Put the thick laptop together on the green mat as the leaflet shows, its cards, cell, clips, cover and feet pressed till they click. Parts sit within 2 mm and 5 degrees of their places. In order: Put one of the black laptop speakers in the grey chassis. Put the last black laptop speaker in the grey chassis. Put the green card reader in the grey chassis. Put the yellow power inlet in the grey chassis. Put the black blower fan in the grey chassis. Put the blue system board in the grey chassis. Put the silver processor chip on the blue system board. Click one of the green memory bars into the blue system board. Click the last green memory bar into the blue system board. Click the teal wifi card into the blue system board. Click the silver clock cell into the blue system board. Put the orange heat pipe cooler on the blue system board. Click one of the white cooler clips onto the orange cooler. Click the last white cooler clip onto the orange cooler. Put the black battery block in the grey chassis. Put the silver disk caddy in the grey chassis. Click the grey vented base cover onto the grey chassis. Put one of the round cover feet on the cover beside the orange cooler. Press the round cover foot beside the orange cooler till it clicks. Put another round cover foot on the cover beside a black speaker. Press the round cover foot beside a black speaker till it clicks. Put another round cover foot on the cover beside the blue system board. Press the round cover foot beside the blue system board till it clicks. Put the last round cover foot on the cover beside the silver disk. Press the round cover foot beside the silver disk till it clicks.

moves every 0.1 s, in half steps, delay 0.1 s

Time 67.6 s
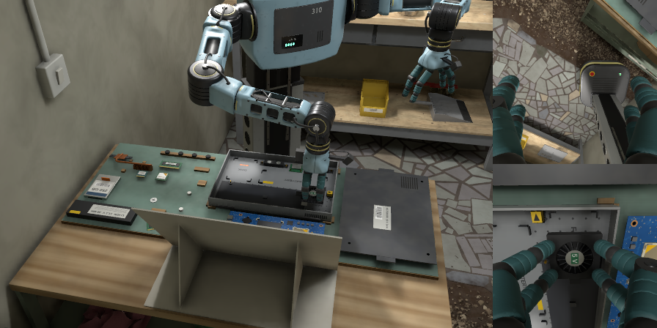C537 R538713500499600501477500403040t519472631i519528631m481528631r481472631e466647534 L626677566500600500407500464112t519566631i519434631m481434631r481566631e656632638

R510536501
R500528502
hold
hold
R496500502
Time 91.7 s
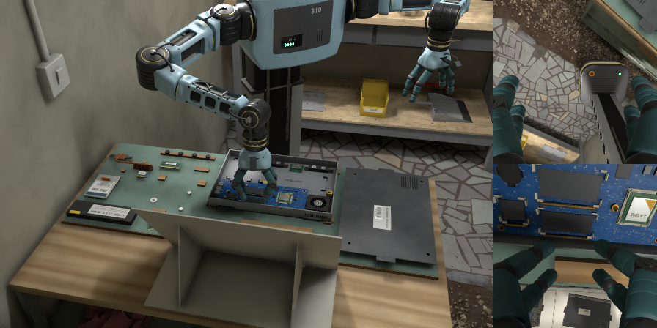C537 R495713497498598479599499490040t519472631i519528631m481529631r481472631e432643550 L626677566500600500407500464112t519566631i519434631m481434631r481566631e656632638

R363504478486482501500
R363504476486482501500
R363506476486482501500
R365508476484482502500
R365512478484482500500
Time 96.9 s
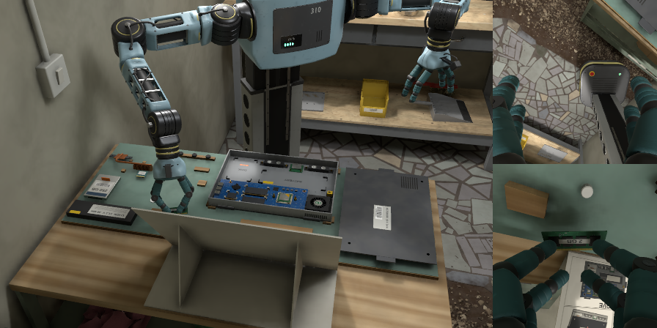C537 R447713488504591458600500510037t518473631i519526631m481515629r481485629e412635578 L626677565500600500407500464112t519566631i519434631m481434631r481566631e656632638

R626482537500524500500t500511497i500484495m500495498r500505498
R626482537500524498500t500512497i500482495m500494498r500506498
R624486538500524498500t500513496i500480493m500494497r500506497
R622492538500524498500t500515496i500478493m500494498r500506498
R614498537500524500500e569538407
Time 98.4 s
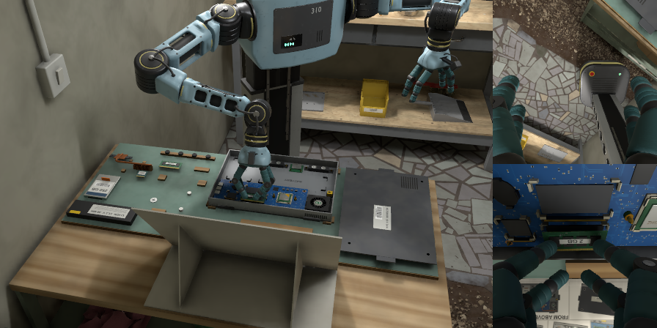C537 R495716501490591459597500477037t518474631i519527631m481515629r481485629e430647552 L626677566500600500407500464112t519566631i519434631m481434631r481566631e656632638

R498504504500500498500
R498508504502500498500
R498512504
R498512504
R498514504
R498514504
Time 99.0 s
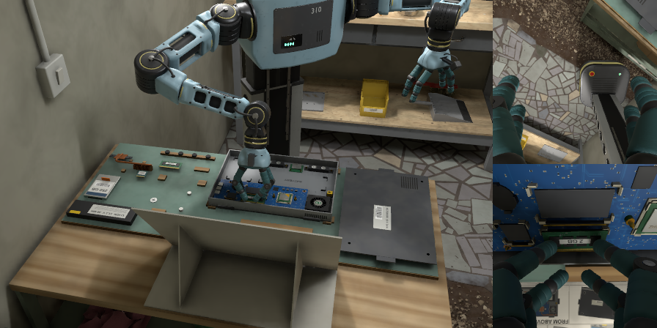C537 R495718501491591460597500477037t518474631i519527631m481515629r481485629e430647552 L626677565500600500407500464112t519566631i519434631m481434631r481566631e656632638

R498518502
R498522504t500508498i500487497m500498499r500502499
R498524502t501510498i500485496m500496499r500504498
R498520502t501511498i500483496m500495498r500506498
R496512502t501513497i500481494m500494497r500507497
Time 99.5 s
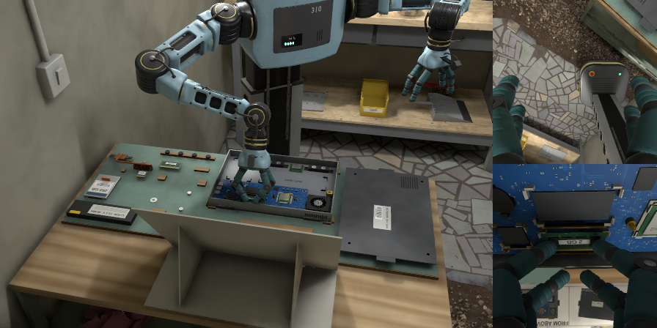C537 R496719501491591459597499477037t518473631i519526631m481513628r481487628e430648552 L626677566500600500407500464112t519566631i519434631m481434631r481566631e656632638

R496502504t501514497i500479494m500494498r500507498
Rt501515496i500478493m500495498r500505498
hold
hold
hold
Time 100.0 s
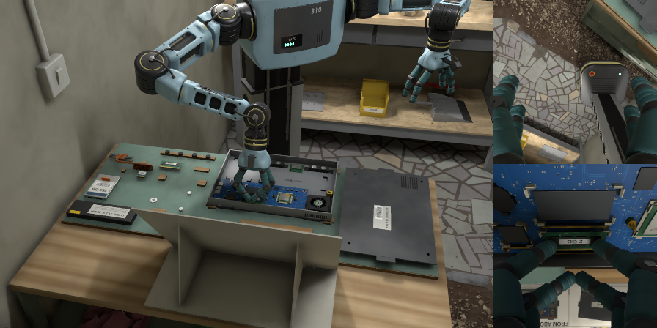C537 R495719501491591460597500477037t518474631i519526631m481507626r481493626e430647552 L626677565500600500407500464112t519566631i519434631m481434631r481566631e656632638

R498502504
hold
Rt500513497i500480494m500500501r500499500
R498500504t500507499i500488498m500508503r500491503
Rt500501500i500498500m500517505r500482505
R498500502t500498500i500502500m500519504r500480504
Rt500497500
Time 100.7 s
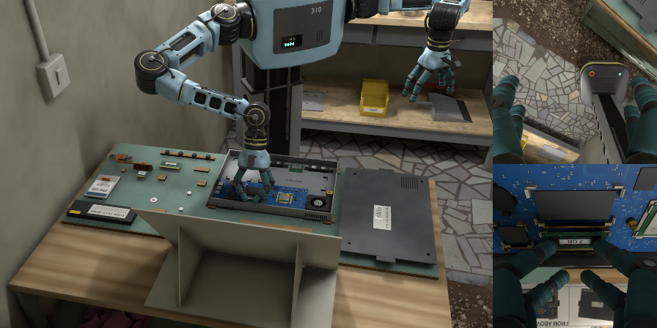C537 R495719502491591460597500477037t518474631i519527631m481517630r481482630e430647553 L626677565500600500407500464112t519566631i519434631m481434631r481566631e656632638

R498500502m500508501
Rt500499500
hold
hold
R495490507
R487480511
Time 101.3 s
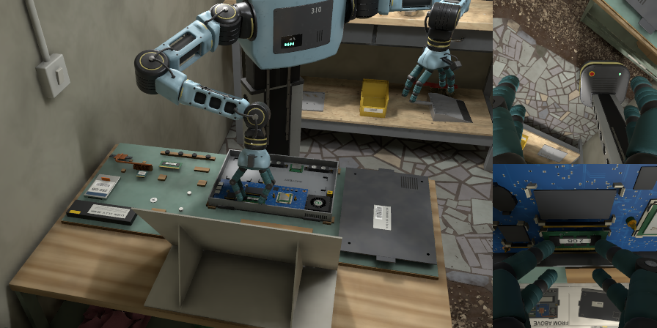C537 R495718502491591460597500477041t518471631i519529631m481528631r481472631e430647553 L626677565500600500407500464112t519566631i519434631m481434631r481566631e656632638

R466474524504500500500
R444478538508500497500
R417482553510500497500
R400484564512500497500
R391488571514500499500
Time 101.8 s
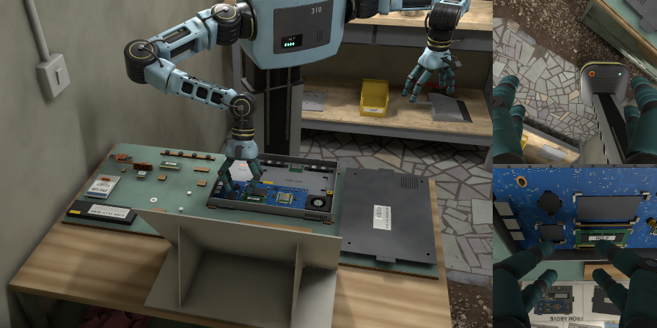C537 R486714508492593463597499477041t518471631i519529631m481528631r481472631e423643560 L626677565500600500407500464112t519566631i519434631m481434631r481566631e656632638

R387494578516500498500
R387500580516502498500
R389504580516500496500e468458602
R389508580514500497500e478460603
R390510582514500497500e490460598
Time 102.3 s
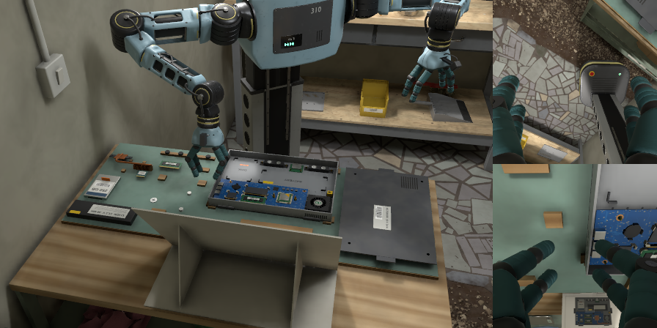C537 R463712524494596473597499477041t518471631i519529631m481528631r481472631e411632584 L626677565500600500407500464112t519566631i519434631m481434631r481566631e656632638

R390514582514502499500e497460589
R394516581516502498500e504462576
R401518578514500499500e510470559
R411520571512500499500
R429518557510500499500
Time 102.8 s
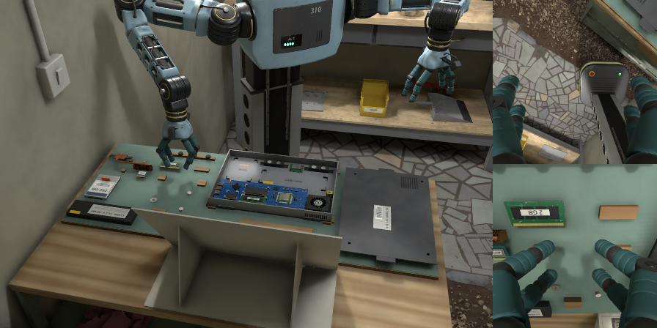C537 R441715540496598482597500477041t518471631i519529631m481528631r481472631e410621608 L626677566500600500407500464112t519566631i519434631m481434631r481566631e656632638

R450514541508500499500
R472508525
hold
R495502507
hold
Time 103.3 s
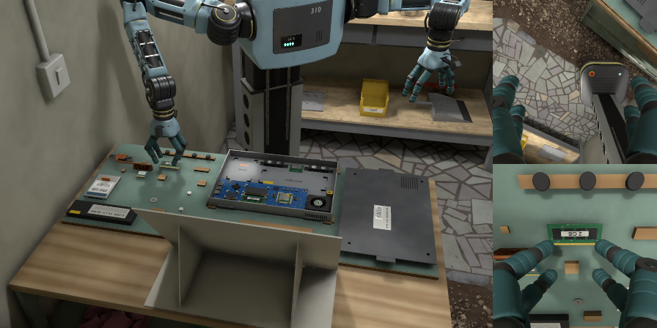C537 R433717547497599486597500477041t518471631i519529631m481528631r481472631e412617615 L626677565500600500407500464112t519566631i519434631m481434631r481566631e656632638

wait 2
R500512502
R500520502
R500526502
R500524504
R500520504
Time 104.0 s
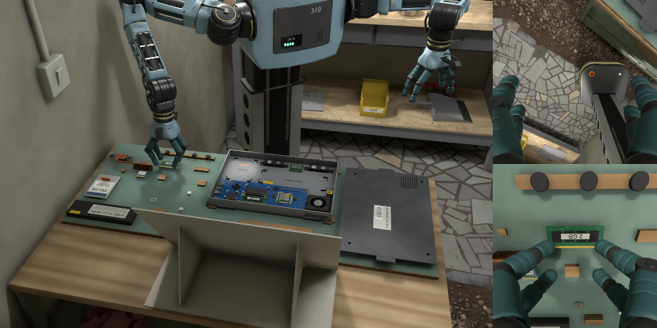C537 R432720547497599486597500477041t518471631i519529631m481528631r481472631e412617613 L626677565500600500407500464112t519566631i519434631m481434631r481566631e656632638

R500516504500502500500
hold
hold
hold
Rt500505500i500495500m500495500r500504500
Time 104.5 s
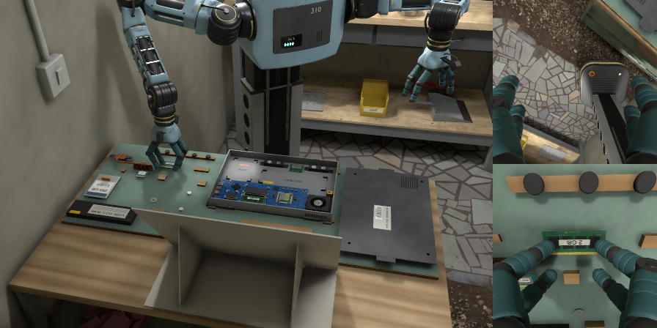C537 R433722547497599486597500476041t518471631i519528631m481528631r481472631e411618611 L626677566500600500407500464112t519566631i519434631m481434631r481566631e656632638

hold
Rm500495500r500504500
Rt500499500i500495500m500495500r500504501
Ri500499500m500496500r500504501
Rr500504500
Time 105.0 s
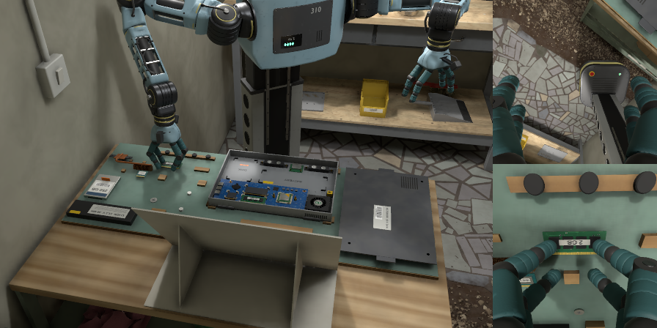C537 R433722547497599486597500476037t518473631i519526631m481522631r481477631e411618611 L626677566500600500407500464112t519566631i519434631m481434631r481566631e656632638

Rt500506499i500493498m500494498r500505498
Rt500511498i500485496m500487496r500512496
Rt500515496i500479493m500482493r500517493
hold
Rm500493497r500507497
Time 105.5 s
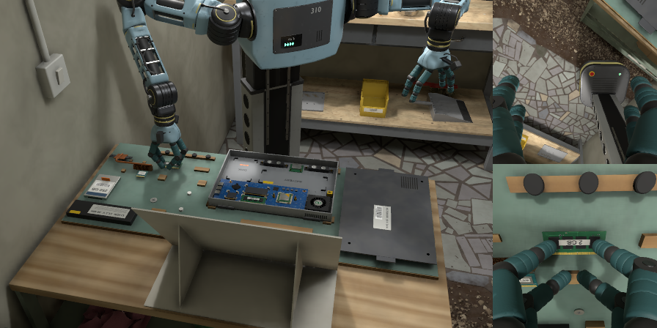C537 R433722547497599486597500476037t518473631i519526631m481507627r481491627e411618611 L626677566500600500407500464112t519566631i519434631m481434631r481566631e656632638

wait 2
R498490502
R502478500
R517470492e495512488
R538470480
R567474465
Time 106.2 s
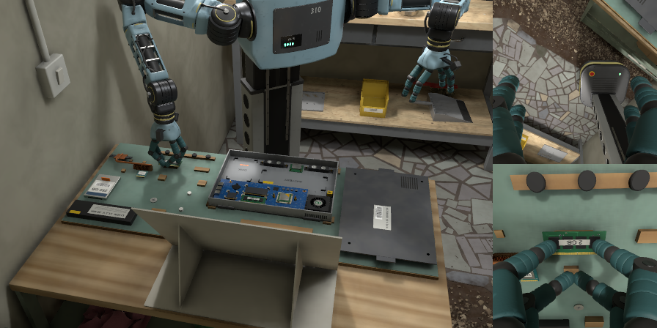C537 R433719546496599486597500476037t518473631i519526631m481506626r481492626e412618613 L626677565500600500407500464112t519566631i519434631m481434631r481566631e656632638

R589478451500498500500
R607480443
R614480438
R618480436
R620482436
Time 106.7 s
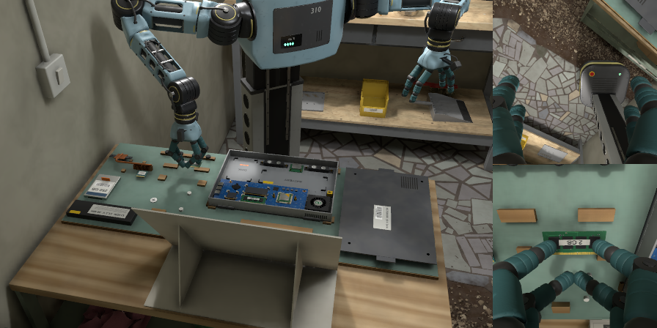C537 R452714536496599487597501477037t518473631i519526631m481506626r481492626e409625599 L626677565500600500407500464112t519566631i519434631m481434631r481566631e656632638

R622488435
R622496435
R622506435
R618514438
R609518443e586554379
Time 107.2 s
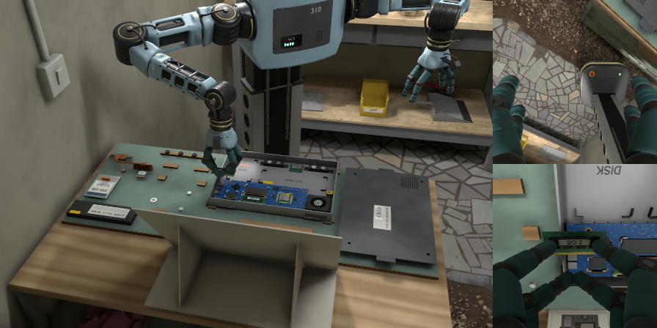C537 R477712522496599487597501477037t518473631i519526631m481506626r481492626e415637571 L626677565500600500407500464112t519566631i519434631m481434631r481566631e656632638

R596522452
R571524465
R546524477
R523518490
R508510497
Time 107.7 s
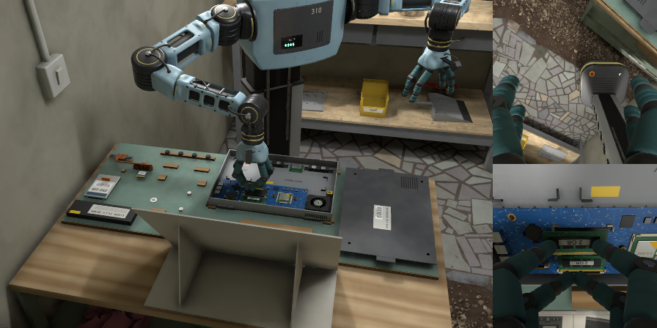C537 R496716511496599487597501477037t518473631i519526631m481506626r481492626e429646553 L626677565500600500407500464112t519566631i519434631m481434631r481566631e656632638

hold
hold
R498506504
R498510504500498500500
R498514504
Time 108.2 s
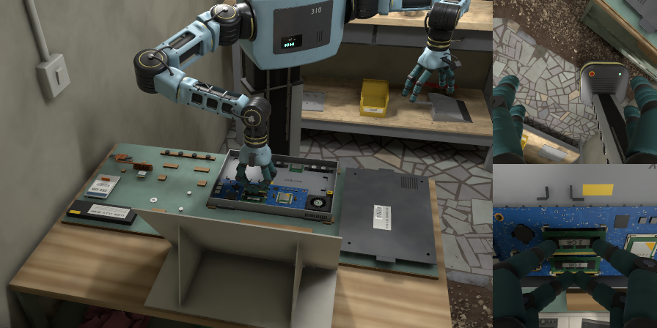C537 R498718511497599486597500477037t518473631i519526631m481506626r481492626e430646552 L626677566500600500407500464112t519566631i519434631m481434631r481566631e656632638

R498512504
R498512504
R498514502
R498518502
R498524502
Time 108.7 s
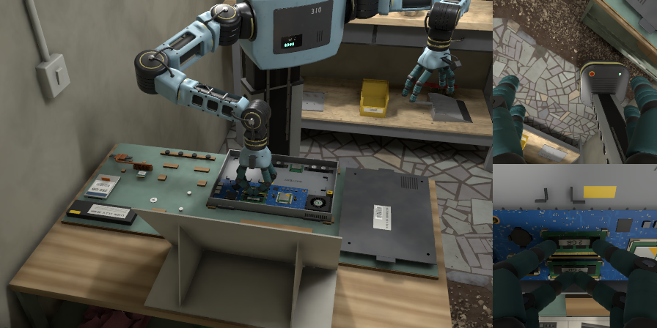C537 R498720511497599486597500478037t518473631i519526631m481506626r481492626e430647552 L626677566500600500407500464112t519566631i519434631m481434631r481566631e656632638

R498524502
hold
R498512502
R496504502
R496502502
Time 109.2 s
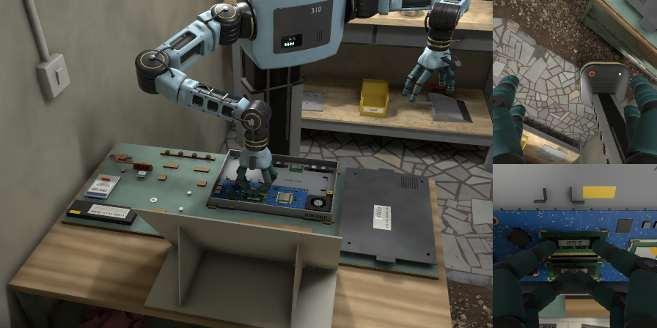C537 R498720511497599487597500478037t518473631i519526631m481506626r481492626e431647552 L626677566500600500407500464112t519566631i519434631m481434631r481566631e656632638

hold
hold
R498500504m500498499
Rt500510498i500484496m500504501r500497501
Rt500503499i500494499m500515504r500487504
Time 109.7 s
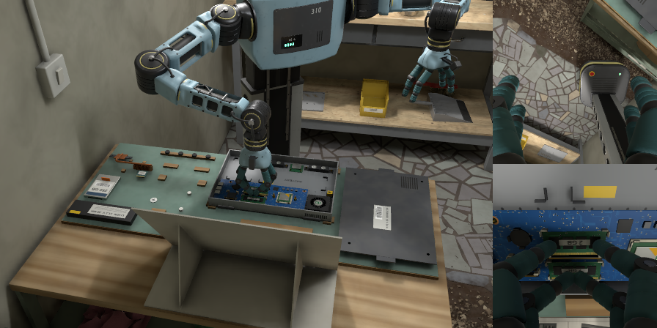C537 R498720511497599487597500478037t518474631i519526631m481506626r481492626e430647552 L626677566500600500407500464112t519566631i519434631m481434631r481566631e656632638

R498498502t500498500i500502500m500522505r500480505
R498496502t500497500i500503500m500519504r500482504
hold
R498498502
hold
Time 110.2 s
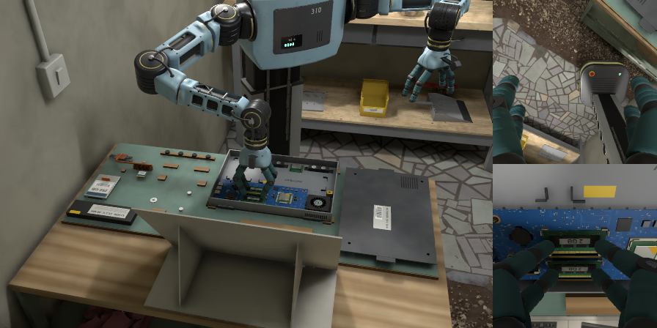C537 R498719511497599487597500478042t518471631i519529631m481527631r481472631e430647552 L626677566500600500407500464112t519566631i519434631m481434631r481566631e656632638

hold
R492490505t500505500i500494500m500494500r500506500
R481482510498500500500t500511500i500488500m500488500r500512500
R456476519496500500500t500511500i500488500m500488500r500512500
R428478527494500501500t500511500i500489500m500489500r500511500
R401480534492500503500t500504500i500495500m500494500r500505500
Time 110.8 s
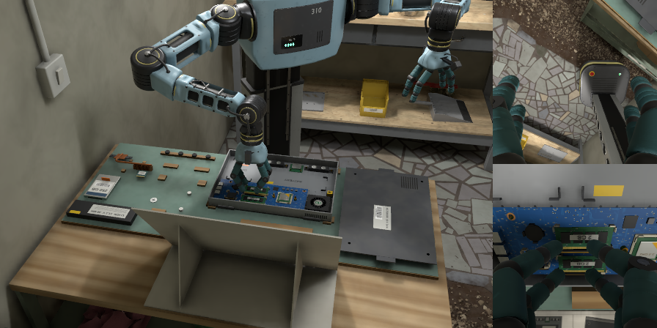C537 R494716512497599485597500478021t518481631i519518631m481518631r481482631e428646554 L626677565500600500407500464112t519566631i519434631m481434631r481566631e656632638

R385482538490500503500t500504500i500496500m500496500r500504500
R375486541490502503500i500496499m500495499r500505499
R374488543490502503500t500506498i500490496m500490496r500511496
R374492543490502503500t500502500i500497499m500496499r500504499
R374494543488500503500t500500501i500502501m500503501r500497501
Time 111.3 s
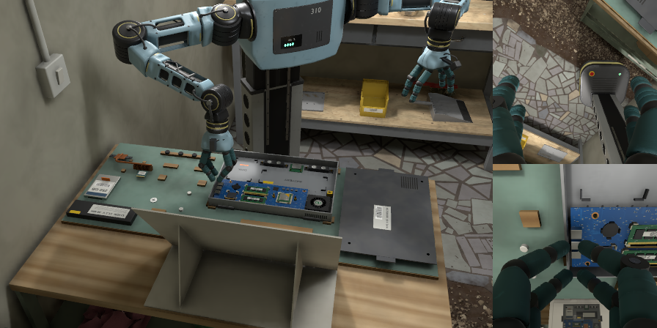C537 R469712520495597478597500477005t518489630i519509629m481508630r481492629e413636575 L626677566500600500407500464112t519566631i519434631m481434631r481566631e656632638

R372498543490500503500i500504502r500495502e482458602
R372500543490500503500
R372504543490500503500
R372508543488500505500
R374512543488502505500
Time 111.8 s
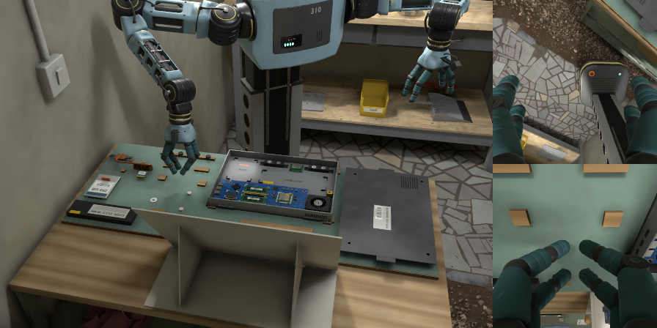C537 R443712528494595470597499477009t518487631i519512631m481512631r481488631e409624602 L626677566500600500407500464112t519566631i519434631m481434631r481566631e656632638

R374516543490502505500e511474551
R382518542490502503500e510482539
R393518539492500503500e508490521
R417516531492500503500e503494510
R440512522
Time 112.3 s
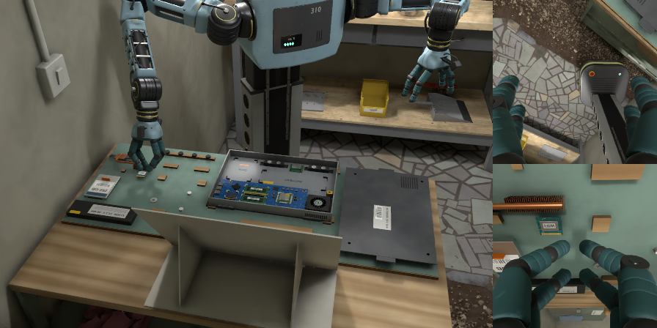C537 R418715536491593463597500477009t518487631i519512631m481513631r481488631e413616617 L626677566500600500407500464112t519566631i519434631m481434631r481566631e656632638

R465506514
hold
hold
hold
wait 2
R500502502
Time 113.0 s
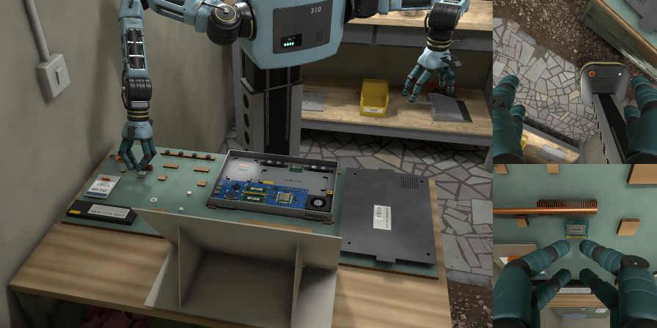C537 R412716537491592462597500477009t518487631i519512631m481513631r481488631e414615619 L626677565500600500407500464112t519566631i519434631m481434631r481566631e656632638

R502502502
hold
hold
hold
R500510504
R501518506500500498500
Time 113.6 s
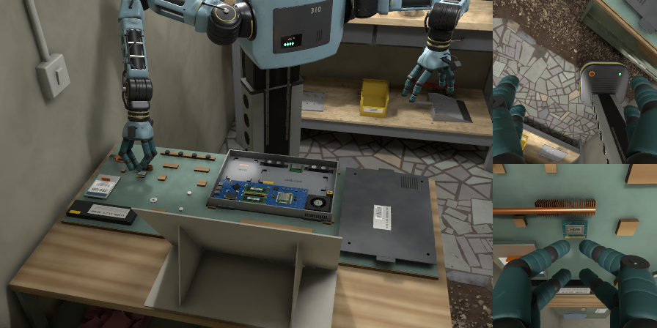C537 R412716537491592462597500477009t518487631i519512631m481513631r481488631e414615618 L626677565500600500407500464112t519566631i519434631m481434631r481566631e656632638

R500524504
R500524504
R498520502
R498516504
hold
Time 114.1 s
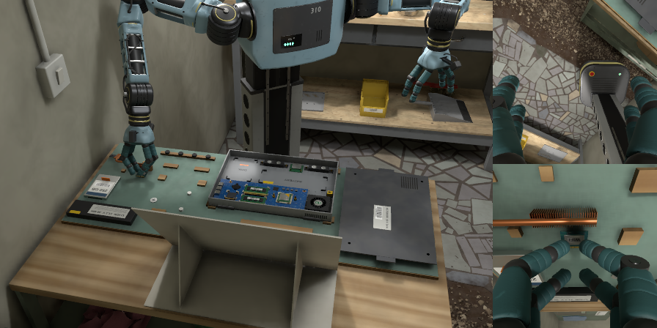C537 R412721537491592462597499477009t518487631i519512631m481513631r481488631e413617617 L626677565500600500407500464112t519566631i519434631m481434631r481566631e656632638

hold
hold
Rt500506500i500496500m500495500r500505500
hold
Rt500504500i500501500m500495500r500505500
Rt500500499m500495500r500505500
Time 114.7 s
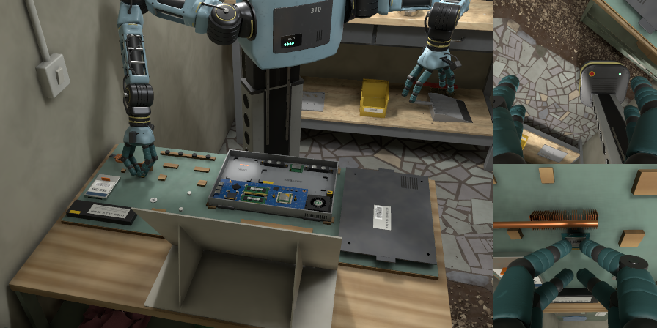C537 R412721538491592462597500477007t518490632i519513632m481509631r481491631e413617616 L626677566500600500407500464112t519566631i519434631m481434631r481566631e656632638

Rt501507497i500491497m500494497r500506497
Rt501511495i500483493m500488493r500512493
Rt500515493i500478490m500482490r500517490
hold
Rm500484491
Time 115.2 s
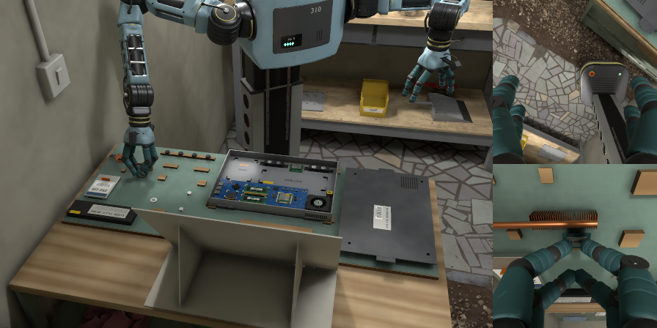C537 R412721538491592462597500477007t518490632i519513632m481506630r481495630e413617616 L626677565500600500407500464112t519566631i519434631m481434631r481566631e656632638

hold
hold
R500490502
R506478499
R523470492t501513494i500480491m500487493r500513493
R546472481t501509496i500486494m500492496r500508496e493518487
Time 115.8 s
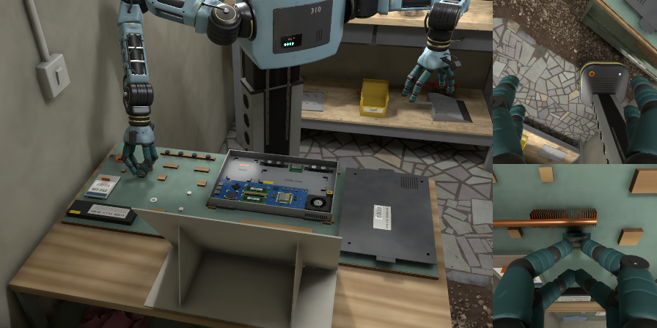C537 R413720537491592462597500477007t518490631i519514632m481505630r481495630e413616617 L626677565500600500407500464112t519566631i519434631m481434631r481566631e656632638

R575478468t500508497i500488495m500494497r500506497
R598482458
R616484450
R623484447
R627482447
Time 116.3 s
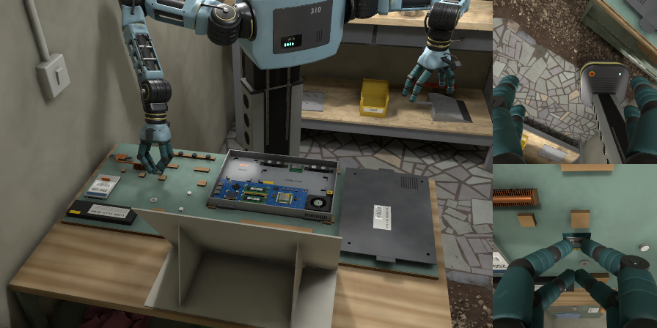C537 R429715530491592462597500477007t518490631i519514632m481506630r481494630e411620613 L626677566500600500407500464112t519566631i519434631m481434631r481566631e656632638

R629482447
R629482447
R629484447498498500500
R629488447
R625496447
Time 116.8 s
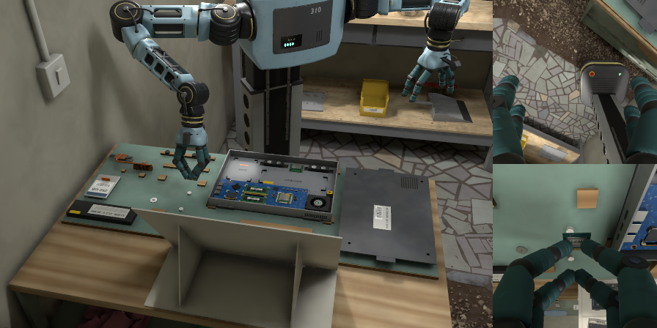C537 R456711518491592462597500477007t518490631i519514632m481506630r481494630e409630591 L626677565500600500407500464112t519566631i519434631m481434631r481566631e656632638

R614510452
R595524462
R564534477t500509497i500487495m500493497r500507497
R535536488t500510496i500485494m500491496r500509496
R512526499t500511495i500483493m500489495r500511495
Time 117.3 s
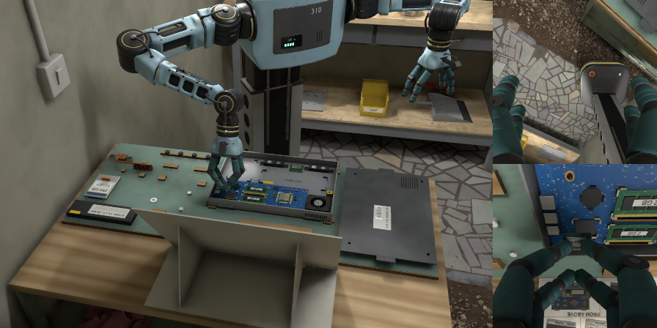C537 R478713508491592462597500477007t518490632i519514632m481506630r481494630e418640567 L626677565500600500407500464112t519566631i519434631m481434631r481566631e656632638

R502514502t500512494i500481491m500487493r500513493
Rt500508497i500487495m500493497r500507497
Rm500494497r500506497
hold
hold
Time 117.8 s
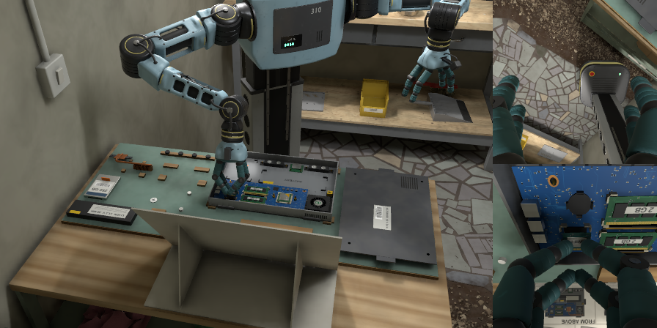C537 R480716508491592462597500477007t518491632i519514632m481506630r481494630e419641565 L626677566500600500407500464112t519566631i519434631m481434631r481566631e656632638

hold
hold
R496502502
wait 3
R498504504
R499508506
R499512506
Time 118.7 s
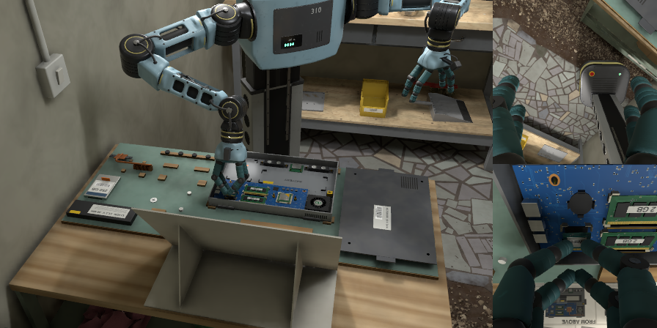C537 R480716508491592462597500477007t518491632i519514632m481506630r481494630e419641565 L626677565500600500407500464112t519566631i519434631m481434631r481566631e656632638

R499512506
R498512504
R498514504
R498518502e518508476
R498524504m500493497r500507497e519508474
